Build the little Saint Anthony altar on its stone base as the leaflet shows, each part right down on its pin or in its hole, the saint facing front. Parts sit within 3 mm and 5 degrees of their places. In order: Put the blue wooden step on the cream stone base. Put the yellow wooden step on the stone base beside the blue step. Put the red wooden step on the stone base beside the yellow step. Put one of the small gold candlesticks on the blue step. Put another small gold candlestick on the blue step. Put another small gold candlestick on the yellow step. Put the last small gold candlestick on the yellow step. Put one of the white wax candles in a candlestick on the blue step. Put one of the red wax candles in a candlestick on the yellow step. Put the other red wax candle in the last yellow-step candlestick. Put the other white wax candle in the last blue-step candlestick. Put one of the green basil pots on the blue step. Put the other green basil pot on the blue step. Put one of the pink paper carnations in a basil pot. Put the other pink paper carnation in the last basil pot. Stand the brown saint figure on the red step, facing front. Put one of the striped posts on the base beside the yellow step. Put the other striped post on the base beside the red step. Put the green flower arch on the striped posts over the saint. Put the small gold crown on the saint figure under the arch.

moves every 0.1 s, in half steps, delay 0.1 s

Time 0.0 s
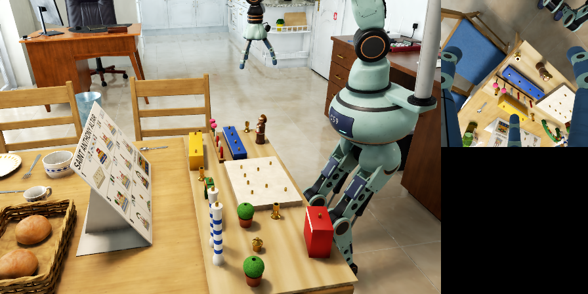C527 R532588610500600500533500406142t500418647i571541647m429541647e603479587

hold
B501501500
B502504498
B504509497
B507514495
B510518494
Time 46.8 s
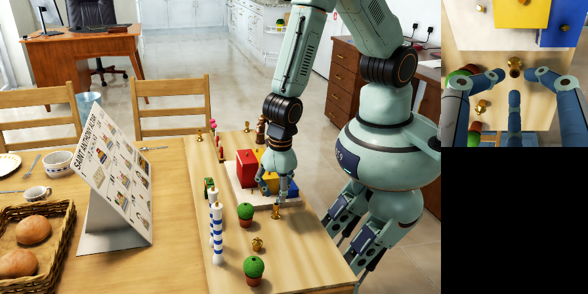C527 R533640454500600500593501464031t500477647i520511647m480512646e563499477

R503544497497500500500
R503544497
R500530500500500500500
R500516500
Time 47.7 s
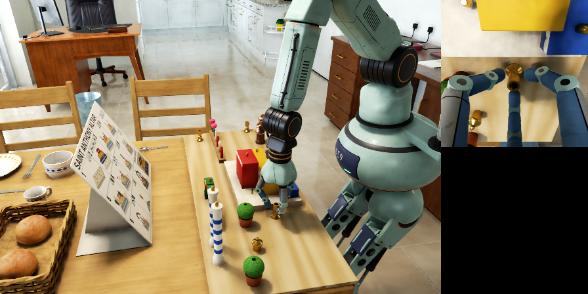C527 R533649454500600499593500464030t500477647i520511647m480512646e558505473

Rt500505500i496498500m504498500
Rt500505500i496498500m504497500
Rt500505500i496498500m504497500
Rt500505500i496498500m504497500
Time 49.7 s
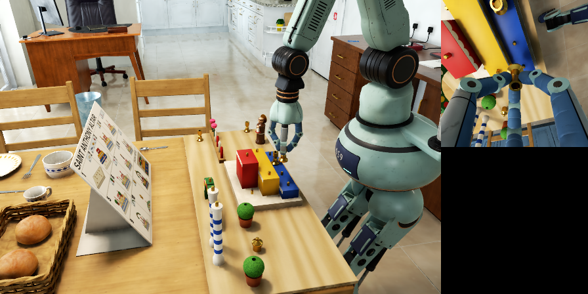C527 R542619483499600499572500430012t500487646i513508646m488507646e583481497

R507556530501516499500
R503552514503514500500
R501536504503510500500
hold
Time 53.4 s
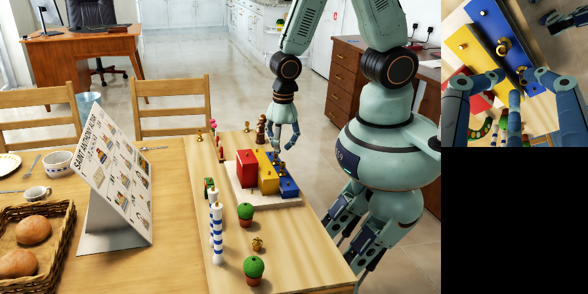C527 R541625498500600500559500419029t500477647i520511647m481511646e578483501

R482494600500508500500
R482498600501508499500
R482500603503510500500
R483500602501510501500
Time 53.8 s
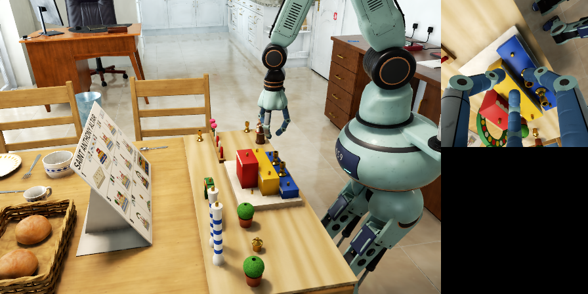C527 R538623517500600499555499416029t500477647i520511647m481511646e577483510

R483498602501508501500
R483498602503508500500
R483498602503508500500
R482498600501508499500
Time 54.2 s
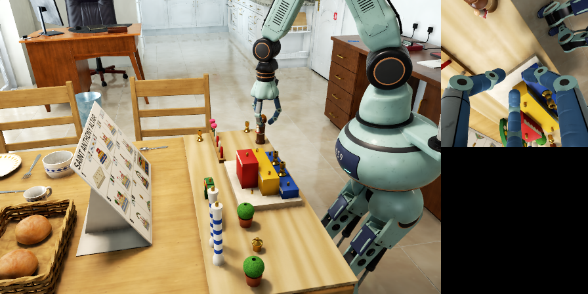C527 R534623543499600499549500413029t500477647i520511647m481511646e575485520

R482498600501508499500
R483500602501508501500
R483500599501508501500
R483504599503508500500
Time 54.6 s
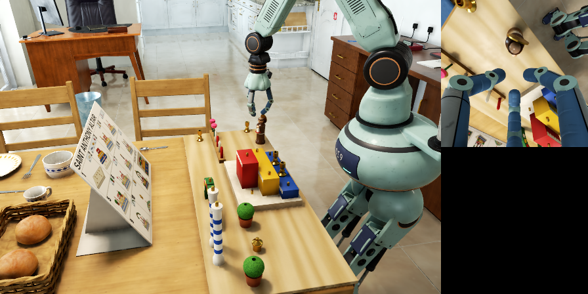C527 R530622565499600499543500410029t500477647i520511647m481511646e572489530

R483510599503508500500
R483522599501510501500
R485536589500508500500
R487552572500508500500
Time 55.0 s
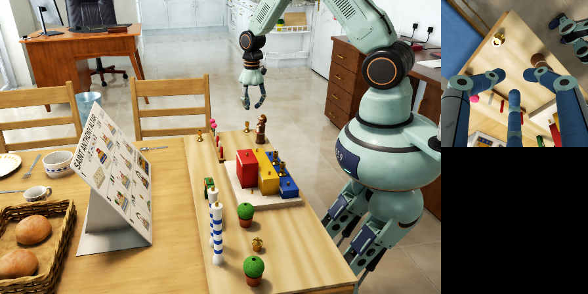C527 R527626586499600499537500407029t500477647i520511647m481511646e568497543

R490562552503508500500
R493560530503506500500
R497546511501504501500
R500526503
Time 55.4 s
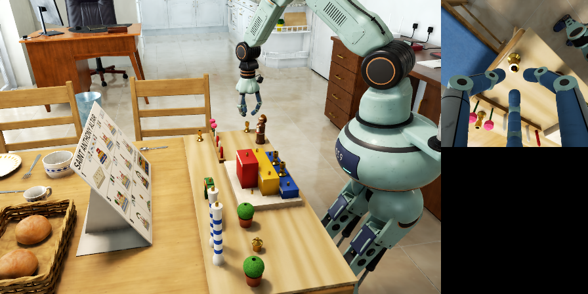C527 R525638596500600500532500405029t500477647i520511647m481511646e562508553

hold
hold
hold
R501524499
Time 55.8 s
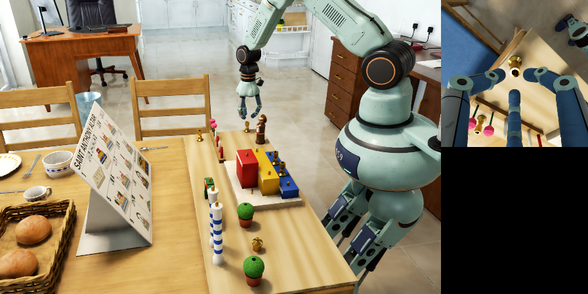C527 R525640596499600500532500405029t500477647i520511647m481511646e561510554

R501544499
R501544499
R500532500
R500516500
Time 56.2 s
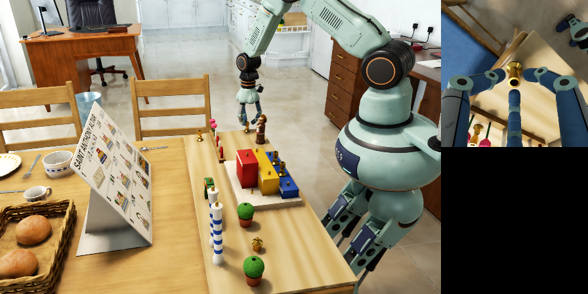C527 R526647596499600500532500405029t500477647i520511647m481511646e559514557

hold
R500500500
hold
Rt500505500i496498500m504498500
hold
Rt500505500i496498500m504498500
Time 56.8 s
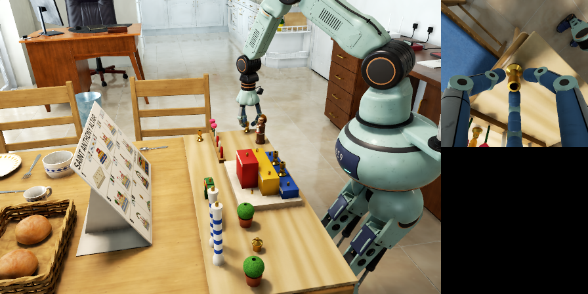C527 R526650596499600500532500405027t500478647i519511647m481511646e558516557

Rt500505500i496498500m504498500
Rt500505500i496498500m504498500
Rt500505500i496498500m504498500
Rt500499500i495497500m500499500
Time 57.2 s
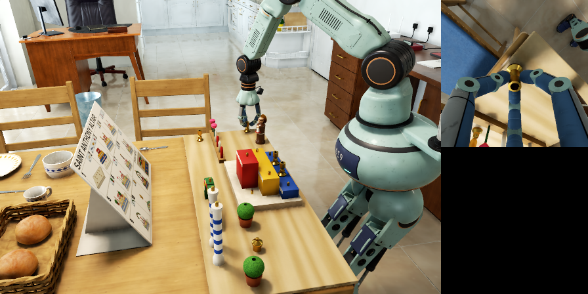C527 R526650596499600500532500405016t500485647i514508647m486509647e558516557

Rt500503498i496498498m503497498
Rt500506497i493496496m508495496
Rt500508497m509496496
R500496500t500507497i494496496
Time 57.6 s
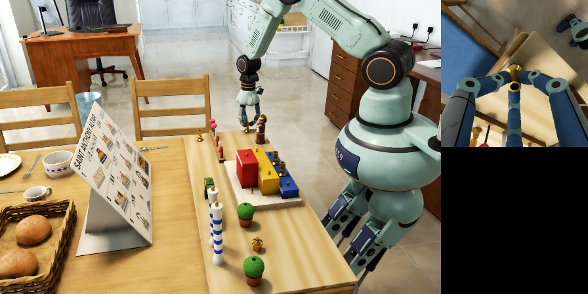C527 R526650596499600500532500405014t500486647i512507647m486507647e558516557

R500478497500498500500t500506497i493496496m508496496
R500456494500494500500
R500434477500490500500m507495496
R503422458500486500500
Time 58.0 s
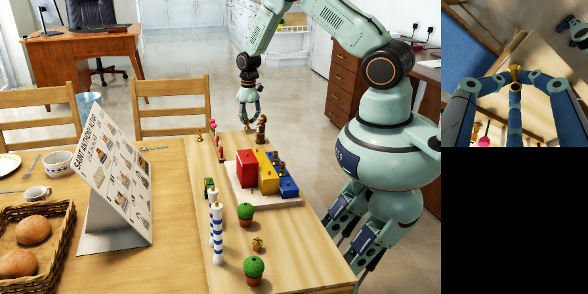C527 R526645596499600500534500406013t500487646i513507646m487508647e559512555

R501428436500484500500t500506497i491495495m508494495
R501440417499484499500t500507497i490495495m510494495
R501454405499484499500t500508496i489494494m511494494
R501466400499484499500
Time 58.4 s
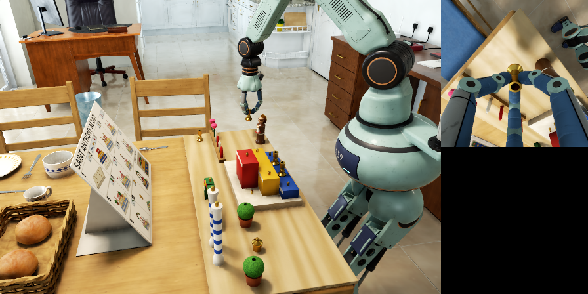C527 R526630582499600500544501410013t500486646i512507646m487508646e565499543

R501476397499484499500
R501482397500484500500
R501484397499484501500
R503484395497484500500
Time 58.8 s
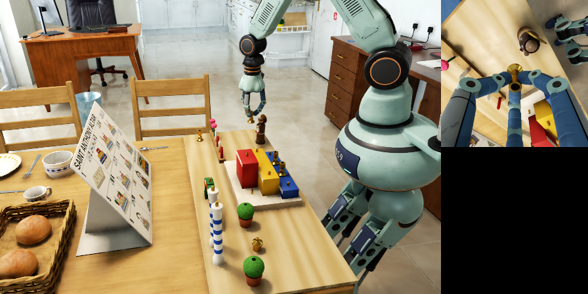C527 R526624560499600501555501416012t500487646i512507646m487508646e569491530

R501482397499484499500
R500482395500482500500
R501484394499482501500
R503488395497484500500
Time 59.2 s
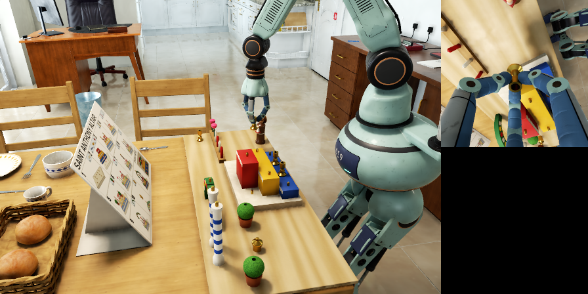C527 R526620537499600501565501424012t500487646i512507646m487508646e573486518

R501500408499486499500
R500512421499488499500
R500524449497490500500
R500528475497494500500
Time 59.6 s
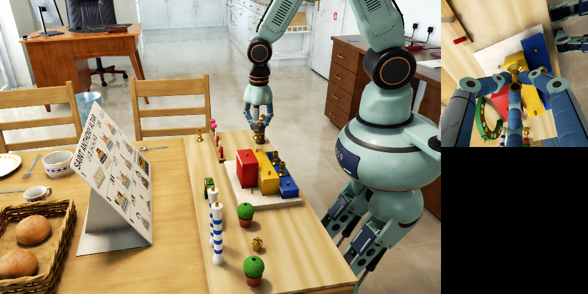C527 R526620517499600501573501432012t500487646i512507646m487508646e575485510

R500520492
R500508497500498500500
hold
hold
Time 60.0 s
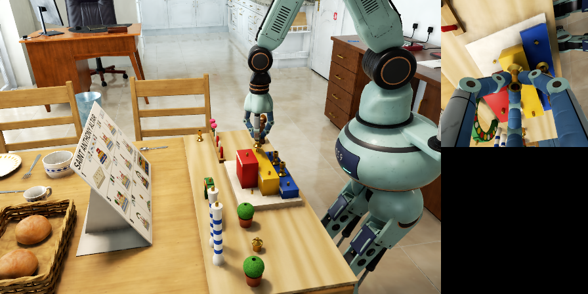C527 R526624513499600500575501434012t500487646i512507646m487508646e571487509

R500508500
R499516501499500499500
R497516500
R500514500
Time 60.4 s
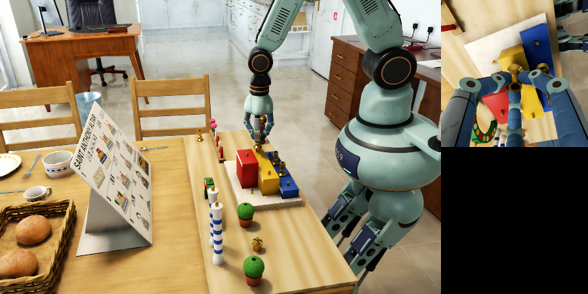C527 R526626513500600500575500434012t500487646i512507646m487508646e570487509

R501514499
R500514500i489495494m510493494
R500510500
hold
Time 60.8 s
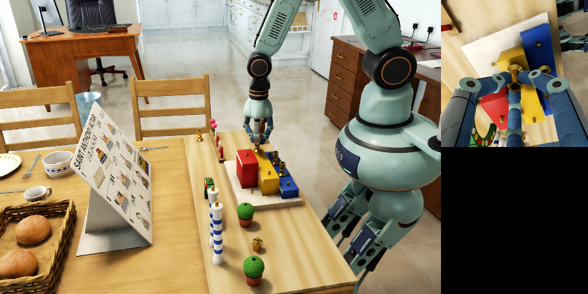C527 R526629513500600499575500434012t500487646i512507646m487508646e567489509

hold
Rt500506498i492496496m508495496
Rt500502499i497499499m503498499
Rt500499500i501501500m499501500
Rt500497500i503501500m497502500
Rt500495500i504502500m496502500
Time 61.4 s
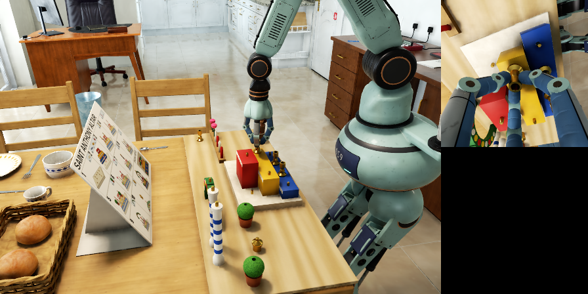C527 R526629513500600499575500434015t500485646i513508647m486508647e567489509

Rt500491500i507504500m493504500
Rt500493500i505503500m495503500
hold
Rt500499500
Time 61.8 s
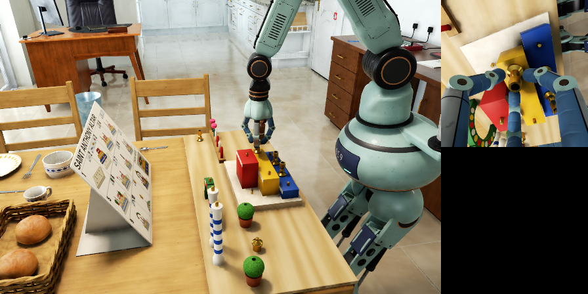C527 R526629513500600499575500434030t500477646i520511646m480512646e567489509

hold
R500498500
hold
R500496500
R500478500500502500500
R497460503500504500500
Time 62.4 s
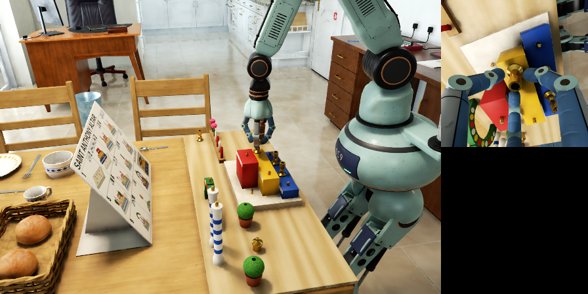C527 R526629513500600499575500434031t500476646i520511646m479512646e567489509

R490456513500510500500
R479464527500516500500
R460480548500522500500
R446496568500530500500
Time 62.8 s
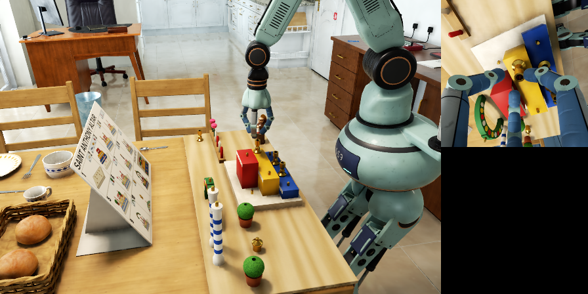C527 R524620516499600499570500429031t500476646i520511646m479512646e573486510

R439510578500534500500
R436518581500534500500
R435522582501534499500
R435522582503536500500
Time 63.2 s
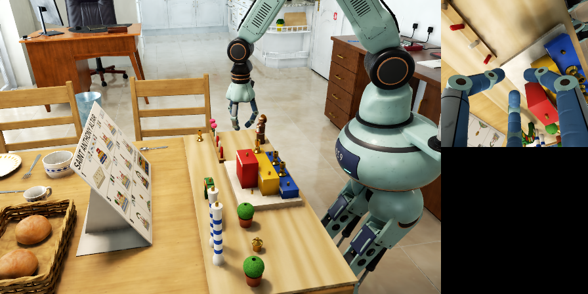C527 R511621532500600499552499414031t500476646i520511646m479512646e565491517

R435522582501536501500
R436520581501534501500
R438520582501534501500
R436522583501536501500
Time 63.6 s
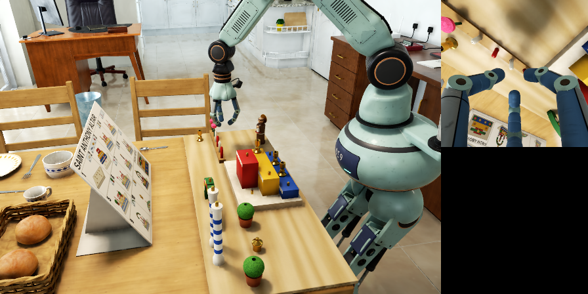C527 R498626550500600499527499404031t500476646i520511646m479512646e554502527

R436522581501536501500
R436524578501534501500
R441532574501532501500
R449540562501530501500
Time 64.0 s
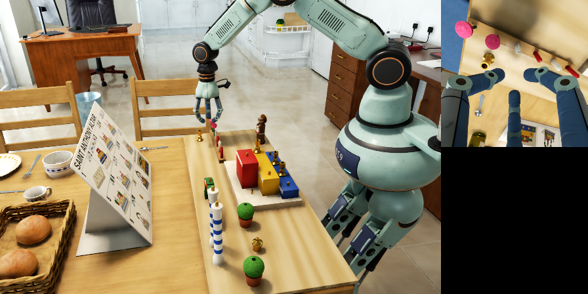C527 R484631568500600500500500400031t500476646i520511646m479512646e546516537

R466542542501526501500
R482540521501518501500
R493524507
R499508501501502501500
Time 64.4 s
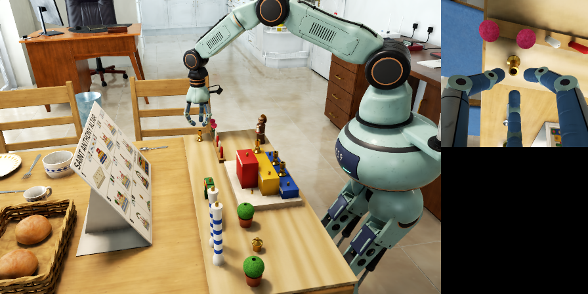C527 R476640578500600500481500402031t500476646i520511646m479512646e540530543

hold
hold
R500520497
R500542497499500501500
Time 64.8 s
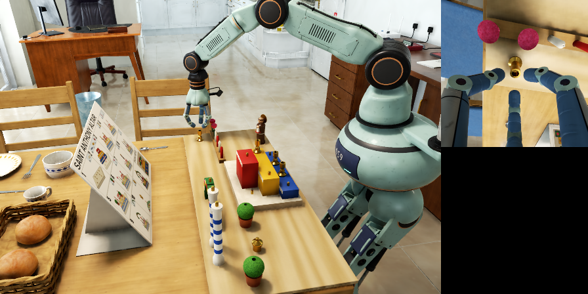C527 R476641579500600501480500402031t500476646i520511646m479512646e540531543

R500542497
R500532500
R500516500
hold
